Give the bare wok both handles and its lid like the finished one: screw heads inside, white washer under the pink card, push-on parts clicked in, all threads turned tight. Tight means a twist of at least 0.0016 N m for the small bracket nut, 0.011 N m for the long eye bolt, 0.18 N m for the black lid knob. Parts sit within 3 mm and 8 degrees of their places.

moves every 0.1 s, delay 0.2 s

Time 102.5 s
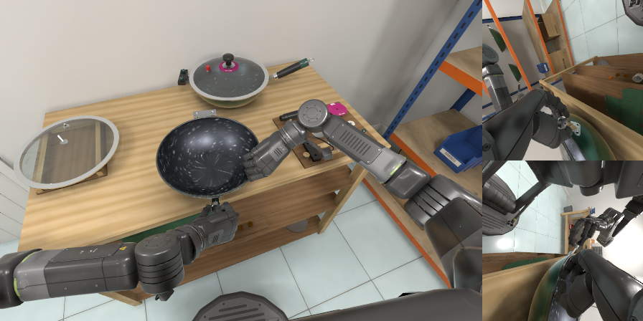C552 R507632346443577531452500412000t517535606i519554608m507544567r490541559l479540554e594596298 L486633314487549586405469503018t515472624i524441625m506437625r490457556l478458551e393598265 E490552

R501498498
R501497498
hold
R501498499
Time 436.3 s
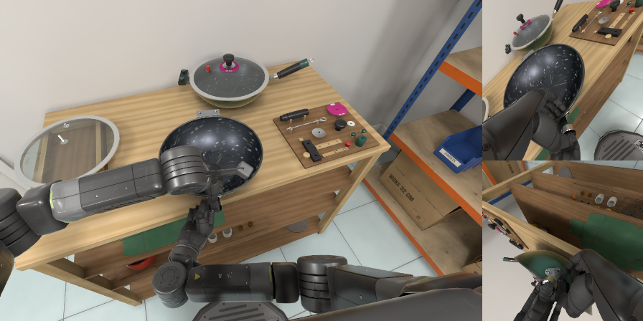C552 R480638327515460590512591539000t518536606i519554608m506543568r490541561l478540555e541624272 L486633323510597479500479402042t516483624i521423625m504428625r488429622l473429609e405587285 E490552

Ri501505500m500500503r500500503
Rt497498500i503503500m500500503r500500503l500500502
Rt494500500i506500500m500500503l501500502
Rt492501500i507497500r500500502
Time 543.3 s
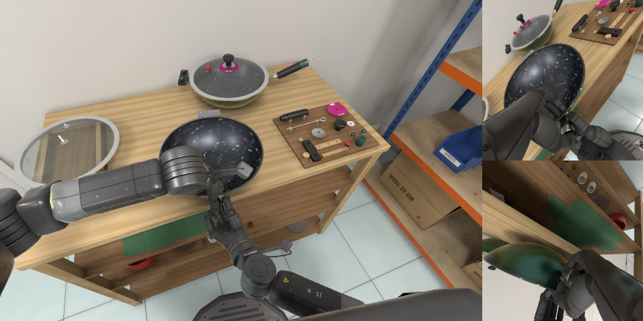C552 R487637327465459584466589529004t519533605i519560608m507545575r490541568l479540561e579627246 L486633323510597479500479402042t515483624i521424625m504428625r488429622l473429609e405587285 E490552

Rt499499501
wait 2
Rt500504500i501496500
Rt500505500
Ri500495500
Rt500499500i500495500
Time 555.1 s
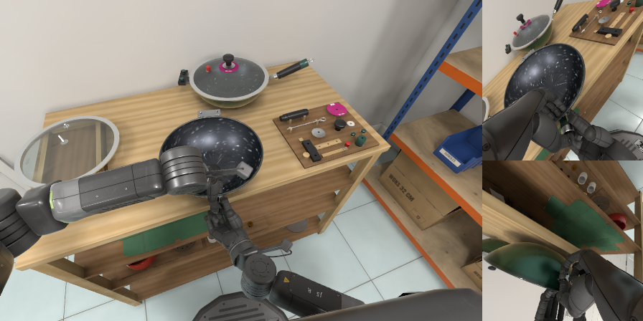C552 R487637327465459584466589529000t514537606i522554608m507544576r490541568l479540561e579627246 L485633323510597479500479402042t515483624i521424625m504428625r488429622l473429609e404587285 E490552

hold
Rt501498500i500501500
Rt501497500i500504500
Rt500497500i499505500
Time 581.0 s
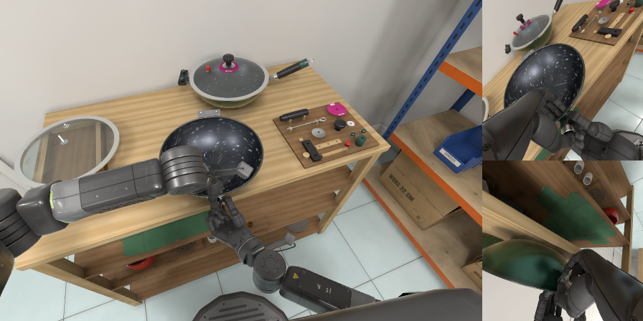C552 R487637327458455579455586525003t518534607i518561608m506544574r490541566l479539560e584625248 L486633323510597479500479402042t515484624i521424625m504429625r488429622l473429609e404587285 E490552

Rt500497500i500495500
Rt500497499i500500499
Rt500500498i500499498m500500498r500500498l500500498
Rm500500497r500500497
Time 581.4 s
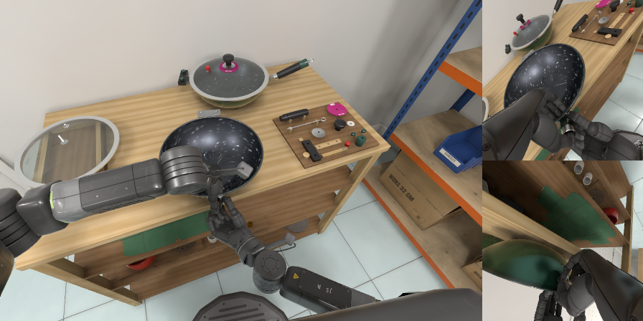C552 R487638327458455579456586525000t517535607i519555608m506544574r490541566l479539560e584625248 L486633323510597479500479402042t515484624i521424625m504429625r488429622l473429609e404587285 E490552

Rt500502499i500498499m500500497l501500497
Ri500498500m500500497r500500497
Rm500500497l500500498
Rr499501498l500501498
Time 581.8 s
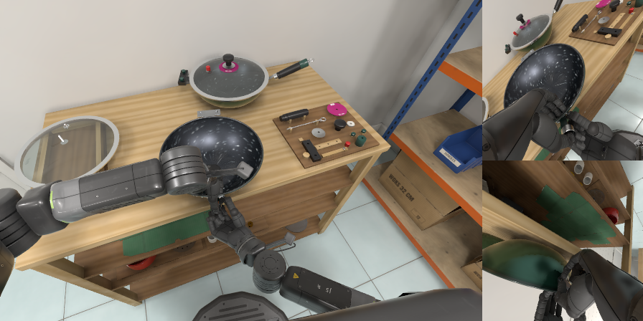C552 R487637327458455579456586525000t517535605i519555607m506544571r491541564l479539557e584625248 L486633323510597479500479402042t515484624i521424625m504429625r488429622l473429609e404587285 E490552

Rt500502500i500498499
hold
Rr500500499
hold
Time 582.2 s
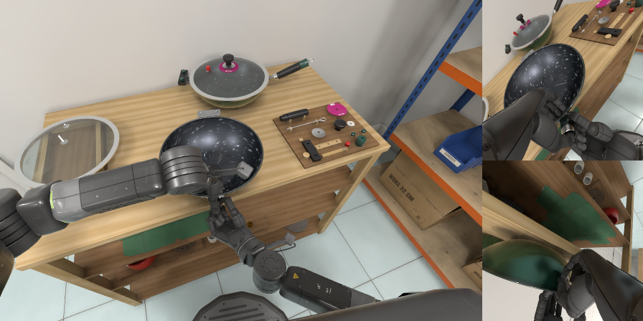C552 R487637327458455579456586525000t517536606i519555607m506544569r490541561l479540555e584625248 L486633323510597479500479402042t515484624i521424625m504429625r488429622l473429609e404587285 E490552

hold
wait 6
Rt500501499i500500499m500500501r500500501l500500501
Rt500498500i500504500m500500502r500500502l500500502
Rt499497500i501505500m500500503r500500503
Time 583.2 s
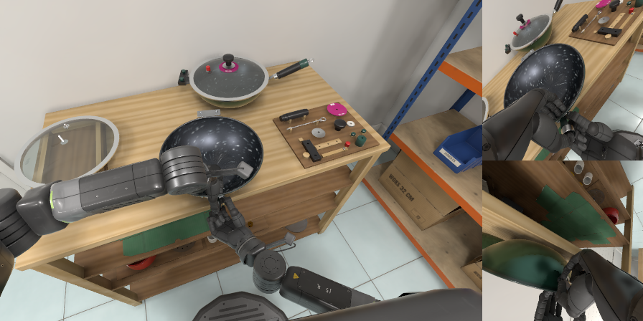C552 R487637327458455579456586525000t517536606i519555607m506544569r490541561l479540555e584625248 L486633323510597479500479402042t515484624i521424625m504429625r488429622l473429609e404587285 E490552

Rt497498500i504503500m500500503r500500503l500500502
R500500500t493500500i506500500m500500503l501500502
Rt492501500i507497500r500500502
Rt494502500i504496500m500501502l500500502
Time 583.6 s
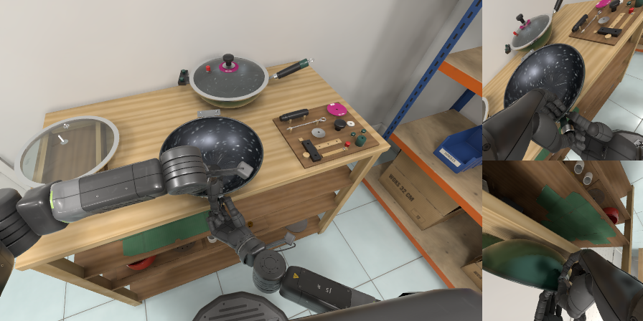C552 R487637327458455579455586525003t515534605i522560607m506544572r490541564l478540558e584625248 L486633323510597479500479402042t515484624i521424625m504429625r488429622l473429609e404587285 E490552

Rt498503500i501496500
Rt502505499i498495499r500500501
Rt504506499i497494499m500500501
Rt504504500i497496499r500500501
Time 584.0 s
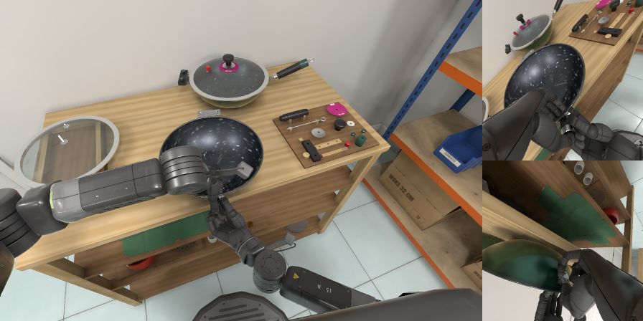C552 R487638327458455579456586525000t509536605i526555607m506544574r490541566l478540560e584625248 L485633323510597479500479402042t515484624i521424625m504429625r488429622l473429609e404587285 E490552

Rm500500501l501500501
Rt504502499i498499499
Ri498499499
Rt505502498i497499498
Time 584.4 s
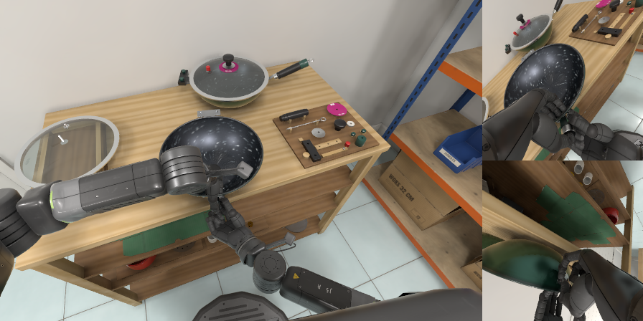C552 R487637327458455579456586525000t511538606i524553608m506544575r490541567l479540561e584625248 L485633323510597479500479402042t515483624i521424625m504428625r488429622l473429609e404587285 E490552

Rt505502499i497498498r500500501
Rt505502499i497498498
hold
Rt504503499m500500501
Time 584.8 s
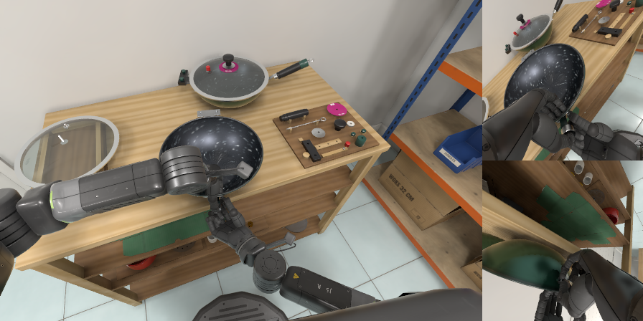C552 R487637327458455579456586525000t515537605i521554608m506544576r490541567l479540561e584625248 L485633323510597479500479402042t515484624i521424625m504428625r488429622l473429609e404587285 E490552

Rt502499500i499501499
Rt502498500i499504499
Rt502497500i499505499
Rt499498501i502505500
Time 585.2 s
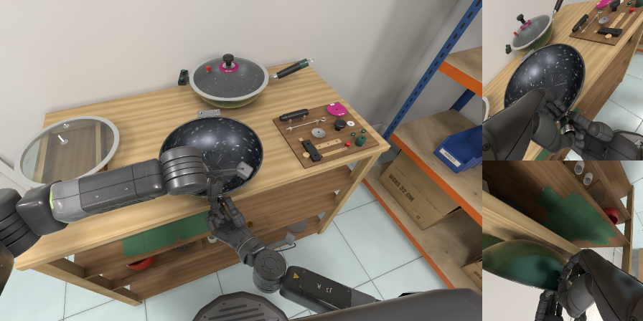C552 R487637327458455579456586525000t518536605i519555608m506544576r490541568l479540561e584625248 L485633323510597479500479402042t515484624i521424625m504429625r488429622l473429609e404587285 E490552

Rt495499500i505503500
Rt491501500i507498500 Li500505500m500505499r500502500l500501500
Rt491502500i506497500
Rt495503500i503496500 Ll500501500
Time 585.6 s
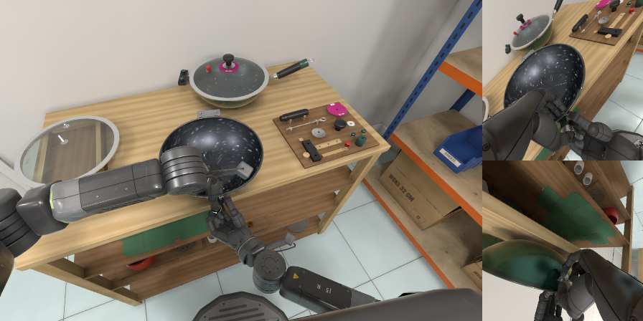C552 R487638327458455579456586525003t515534605i522559607m506544577r490541568l479540561e584625248 L486633323510597479500479402036t515478623i521424625m504429625r488429622l473429609e404587285 E490552

Rt501504500i500496500 Lr500502499
Rt504505499i497494499 Lt500493499
Lr500502500
Rt503503499i497497499 Lr500501500
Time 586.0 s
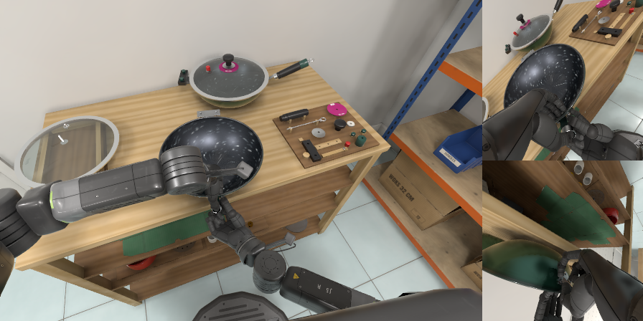C552 R487638327458455579456586525000t510538606i526554607m506544577r490541568l479540561e584625248 L486633323510597479500479402035t515478624i521425625m504430625r488430621l472430609e404587285 E490552

Rt504502499i498499499
Ri498499499
Rt505502499i498499499
Ri497499499
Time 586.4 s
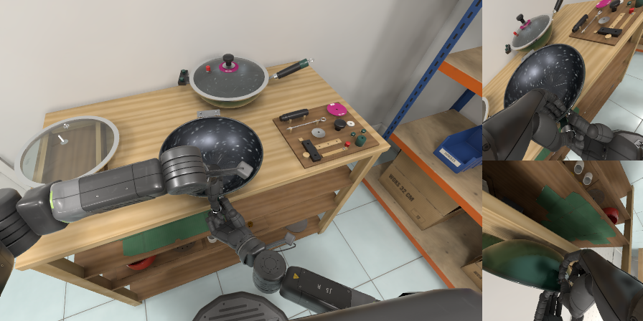C552 R487637327458455579456586525000t512538606i523553607m506544577r490541568l479540561e584625248 L486633323510597479500479402035t515478624i521425625m504430625r488430621l472430609e404587285 E490552

Rt505502499
Ri498498498
Rt504503499
hold
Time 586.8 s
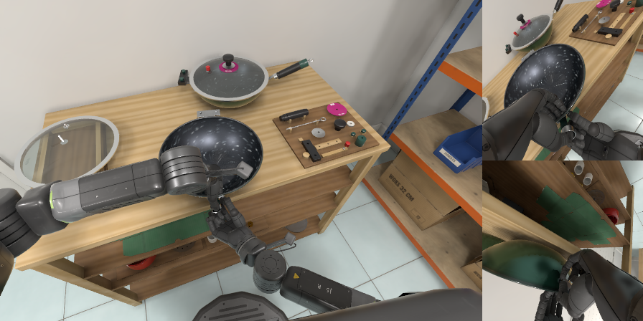C552 R487638327458455579456586525000t516537606i520554608m506544577r490541568l479540561e584625248 L485633323510597479500479402035t515478624i521425625m504430625r487430621l472430609e404587285 E490552

Rt501501499i499501499
Rt501498500i499504500
Rt500496500i499506500
Rt500496500 Lt500492499
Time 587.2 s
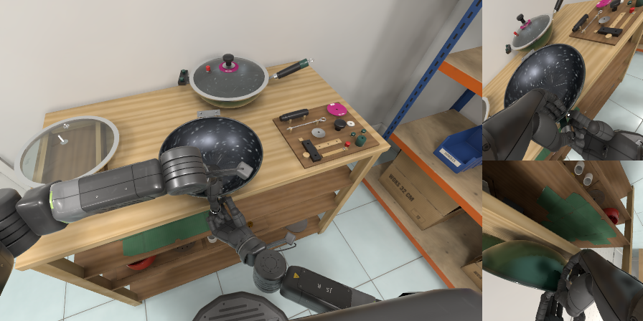C552 R487638327458455579456586525000t518538605i519554607m506544577r490541568l479540561e584625248 L485633323510597479500479402036t515479624i521425625m504430625r487430621l472430609e404587285 E490552

hold
Rt499499500
Ri500504501
Rt501500500i500501500
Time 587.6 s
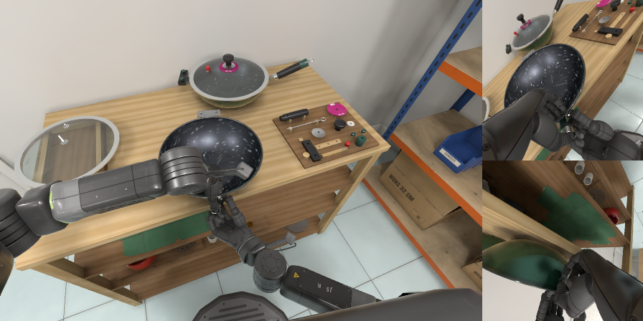C552 R487637327458455579456586525002t519534605i519556606m506544577r490541568l479540561e584625248 L485633323510597479500479402036t515479624i521426625m504430625r487430621l472430609e404587285 E490552

Rt500499501i499504501m500499499r500500499
Rm500499498r500499499l500499499
Rt499499501i499505501r500499499
Ri498506502
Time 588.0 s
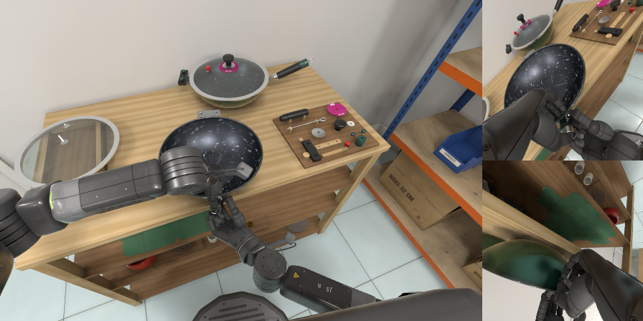C552 R487637327458455579456586525002t518533606i519556606m506544576r490541567l479540561e584625248 L485633323510597479500479402036t515479624i521426625m504430625r487430621l472430609e404587285 E490552

Ri498507502
Ri498508502
Ri498509502 Li500504499
Ri499504501
Lt499492499
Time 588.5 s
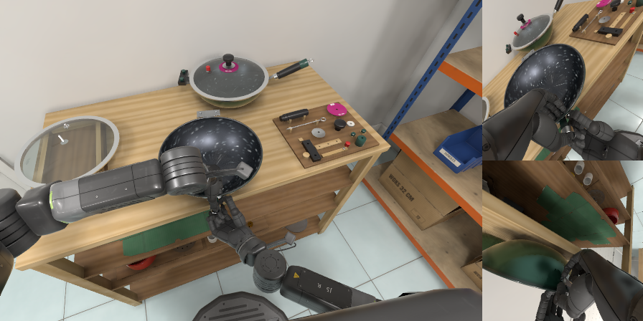C552 R487638327458455579456586525005t518533606i518561608m506544575r490540566l479539560e584625248 L485633323510597479500479402036t515479624i521426625m504430625r487430621l472430609e404587285 E490552

Ri500498500
Ri500497500
hold
Ri500497499
hold
Ri501497499
Ri501497499
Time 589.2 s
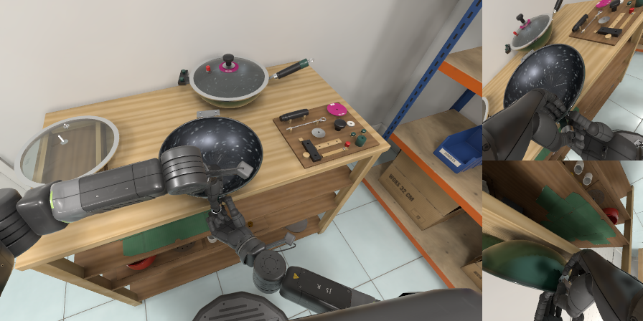C552 R487638327458455579456586525006t518532606i518563608m506543574r490540566l479539560e584625248 L486633323510597479500479402036t515479624i521426625m504430625r487430621l472430609e405587285 E490552

Ri501496499
hold
Ri500498500 Lt499493499
Ri499500500
hold
Ri499501501
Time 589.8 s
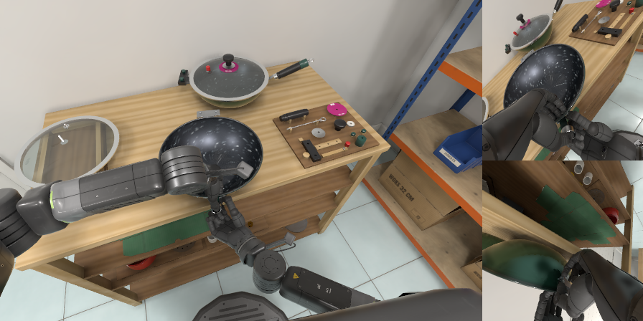C552 R487637327458455579455586525004t518533606i518559607m506543574r490540566l479539560e584625248 L486633323510597479500479402036t515479624i521426625m504430625r487430621l472430609e405587285 E490552

Ri499501501
Ri499502501 Lm501505498
hold
hold
hold
Ri499502501
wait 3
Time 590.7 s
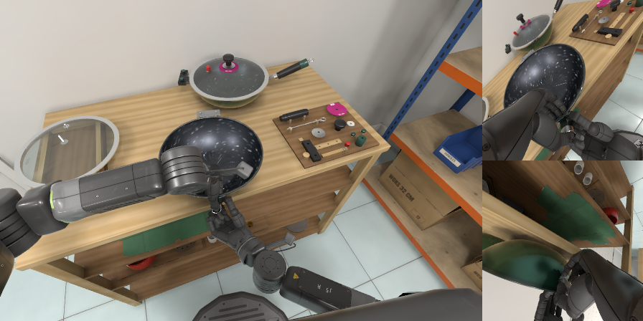C552 R487638327458455579456586525005t518532606i518561608m506543575r490540566l479539560e584625248 L486633323510597479500479402036t515479624i521426625m504430625r488430621l472430609e405587285 E490552

R500499500501500498500
R499500500502501496500
R499500500502501495500
R499500500502501495500
R500499500502501495500 Lm500505498
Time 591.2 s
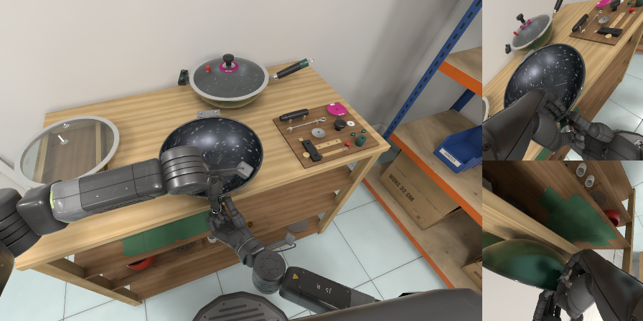C552 R487638327457455579459587527006t518532606i518562608m506543575r490540566l479539560e584625248 L486633323510597479500479402036t515479624i521426625m504430625r488430621l472430609e404587285 E490552

R499499500502501495500i500500499
hold
R500499500500500499500
hold
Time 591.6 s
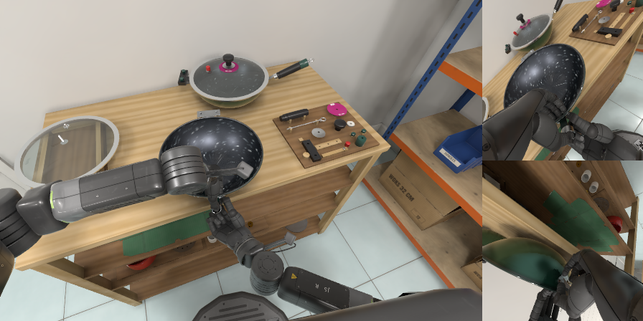C552 R486638327455456578466589530006t518532606i518562608m506543575r490540566l479539560e583625249 L486633323510597479500479402036t515479624i521426625m504430625r487430621l472430609e405587285 E490552

hold
Ri500499500
hold
hold
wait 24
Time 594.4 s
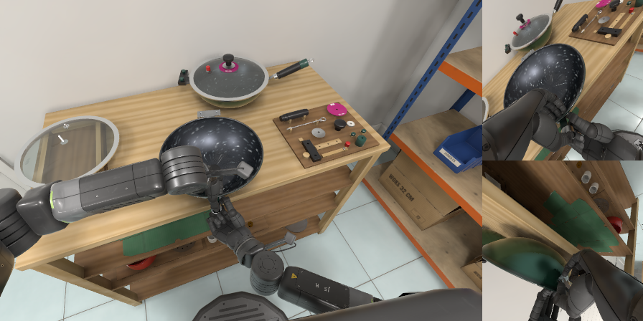C552 R486638327455457578466589530005t518532606i518561608m506543575r490540566l479539560e583625249 L486633323510597479500478402036t515479624i521426625m504430625r488430621l472430609e405587285 E490552

hold
Lr501500500
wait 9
Lt500493499
hold
hold
Rt500505500i501495500
Lr499500500
Ri500495500
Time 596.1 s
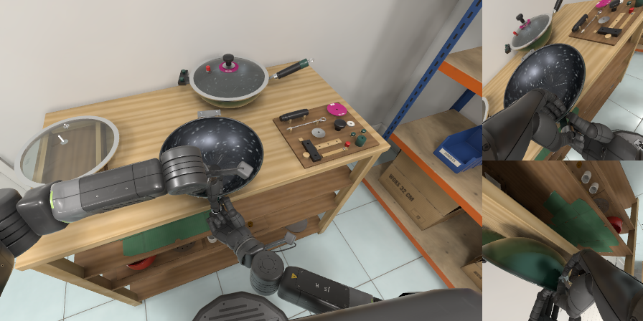C552 R486638327455457578466589530005t518533606i518561608m506543575r490540566l479539560e583625249 L486633323510597479500478402036t515479624i521426625m504430625r488430621l472430609e404587285 E490552

Rt500497500i500495501
hold
Rt500499500i500500499
Rt500502498i500499498m500500498r500500498l500500498
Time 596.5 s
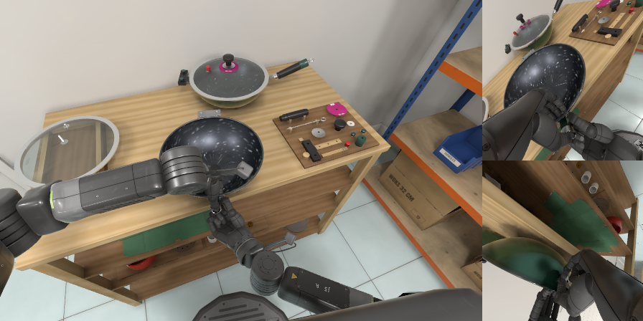C552 R486638327455457578466589529000t517534607i519555608m506543574r490540566l479539560e583625249 L486633323510597479500479402036t515479624i521426625m504430625r487430621l472430609e404587285 E490552

Rt500503499m500500497r500500497l500500497
Rm500500497r500500497
Ri500498500m500500497r500500497l500500498
Rm500500497r500501498l500501498
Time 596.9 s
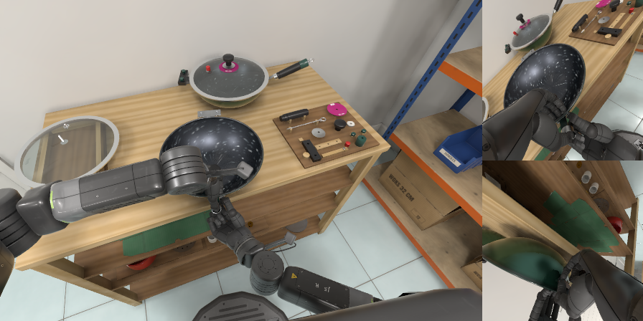C552 R486638327455457578466589530000t517535606i519555607m506543572r490540564l479539558e583625249 L486633323510597479500478402036t515479624i521426625m504430625r487430621l472430609e405587285 E490552

Rt500502499r500501498
Ri500498499
Rm500500499
Lr501500500
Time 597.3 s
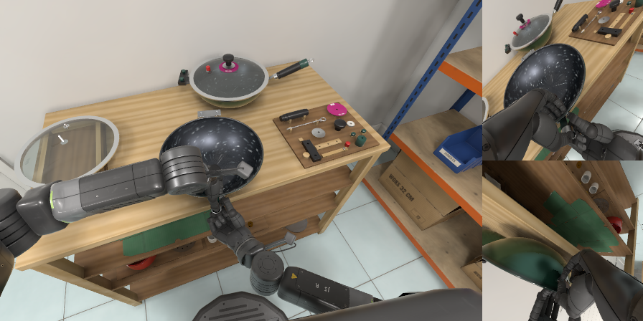C552 R486638327455457578466589530000t517535606i519554608m506544569r490541561l478540556e583625249 L486633323510597479500479402036t515479624i521426625m504430625r487430621l472430609e404587285 E490552

hold
hold
hold
hold
hold
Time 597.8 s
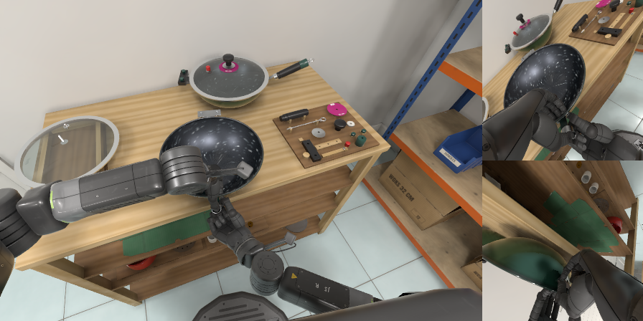C552 R486638327455457578466589530000t517535606i519554608m506544568r490541561l478540555e583625249 L486633323510597479500479402036t515479624i521426625m504430625r488430621l472430609e404587285 E490552

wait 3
Ri500500499m500500501r500500501l500500501
Rt500498500i500504500m500500503r500500502l500500502
Rt499498500i501504500r500500503 Lt501493499
Rt497498500i504503501m500500503r500500503l500500502 Lm500506498
Rt493500500i506500500m500500502l500500502
R500500500t492501500i507498500m500500502r500500502 Lr499500501
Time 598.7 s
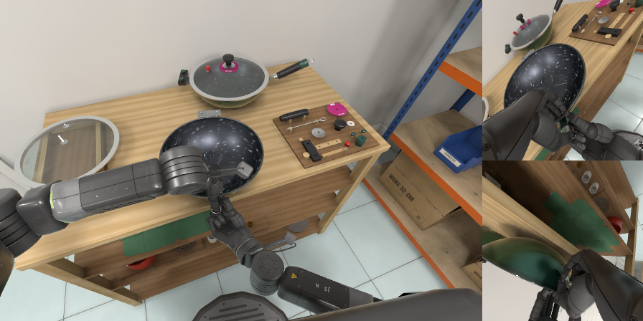C552 R486638327455457578466589530002t517534606i519557607m506543571r490541563l478540557e583625249 L486633323510597479500479402036t515479624i521426625m504430625r488430621l472430609e404587285 E490552

Rt494502500i504497500m500501502l501500502
Rt498503500i501496500r500500502
Rt502505499i498495499 Lr500502500
Rt503506499i496494499m500500501 Lm500505498
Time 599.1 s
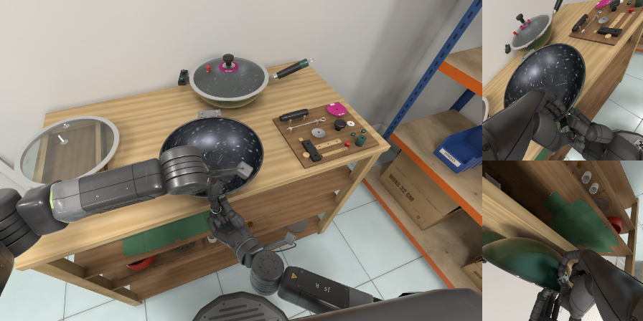C552 R487638327455457578466589530000t510535606i527555607m506544574r490541566l479540560e583625249 L485633323510597479500479402036t515479624i521426625m504430625r487430622l472430609e404587285 E490552

Rt503504499i497496499
Rl500500501
Rt503502499i498499499m500500501
Rt504502499r500500501
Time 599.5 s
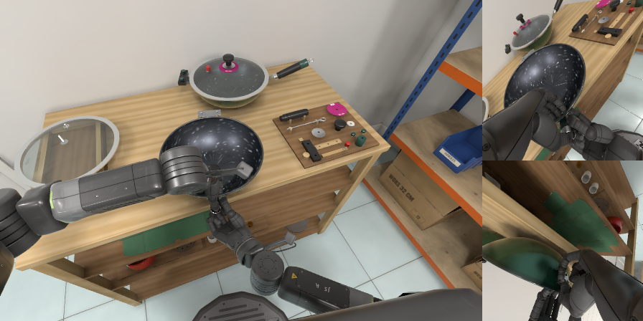C552 R486638327455457578466589530000t512537606i524551607m506544575r490541567l479540560e583625249 L485633323510597479500479402036t515479624i521426625m504430625r487430622l472430609e404587285 E490552

Rt504502499i497499499
Rt504502499 Lr501502499
Rt505502499i498499499
hold
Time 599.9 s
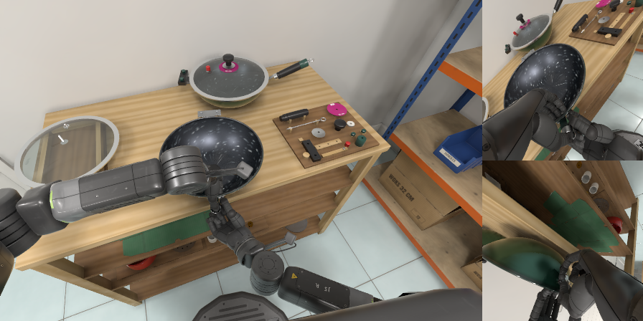C552 R487638327455457578466589530000t513536606i522552608m506544576r490541568l479540561e583625249 L485633323510597479500479402036t515479624i521426625m504430625r487430622l472430609e404587285 E490552

Rt504503499 Lr500501500
Rt502500500i499503500
Rt501498500i498506500
hold
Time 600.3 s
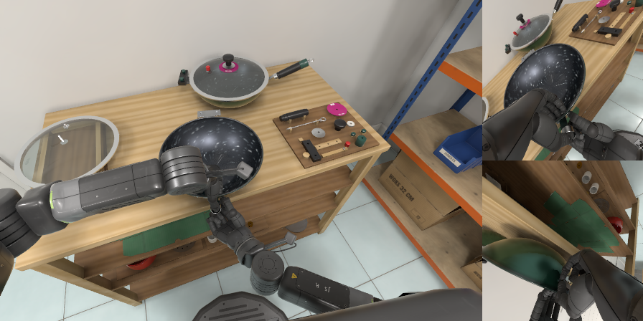C552 R487638327455457578466589530000t518536606i520552608m506544576r490541568l479540561e583625249 L485633323510597479500479402036t515479624i521426625m504430625r488430621l472430609e404587285 E490552

Rt497498499i501505500
Rt494499500i505503501
Rt491501500i507500501
Rt492502500i506497500
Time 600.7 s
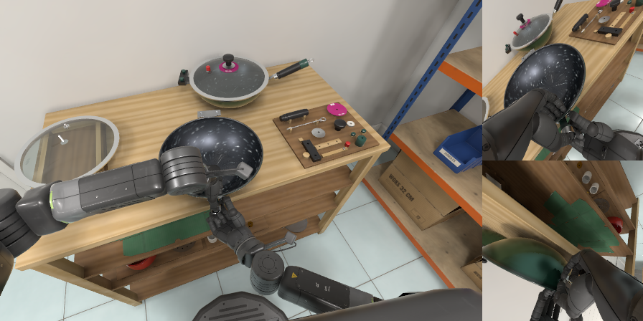C552 R487638327455457578466589530002t518534606i519556607m506544576r490541568l479540561e583625249 L485633323510597479500479402036t515479624i521426625m504430625r488430622l472430609e404587285 E490552

Rt496503500i502496500 Lt499492500
Rt500504499i499495499
Rt503505499i497495499 Lt500492499
Ri497496499
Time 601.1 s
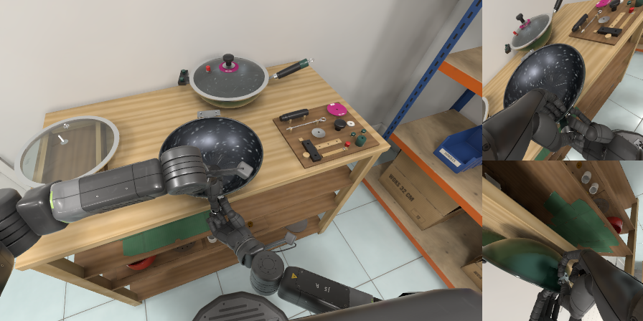C552 R487638327455457578466589530000t510535606i526555608m506544576r490541568l479540561e583625249 L485633323510597478500478402036t515479624i521426625m504430625r488430622l472430609e404587285 E490552

Rt503503499
hold
Rt503502499i498499499
Rt504502499
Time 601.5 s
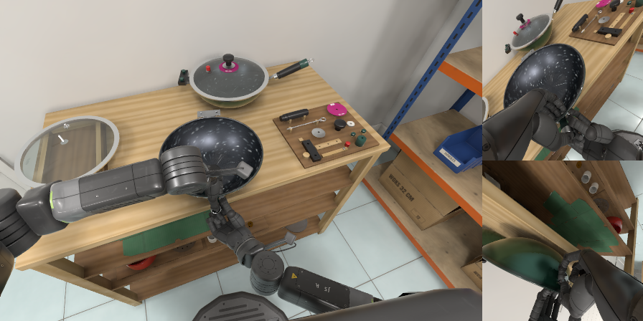C552 R486638327455457578466589530000t512537606i524551607m506544576r490541568l479540561e583625249 L486633323510597479500478402036t515479624i521426625m504430625r488430622l472430609e404587285 E490552

Rt504502499i497499499
Rt504502499
Rt505503499i498499498
hold
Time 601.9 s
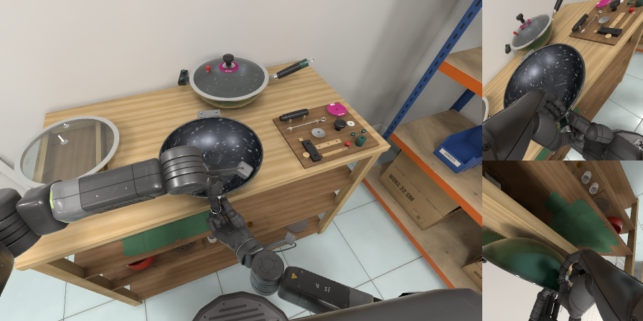C552 R487638327455457578466589530000t514536606i522552608m506544576r490541568l479540561e583625249 L485633323510597479500478402036t515479624i521426625m504430625r488430622l472430609e404587285 E490552

Rt502503499
Rt501501499i499501499
Rt501498500i499505500
Rt501497500i499506500
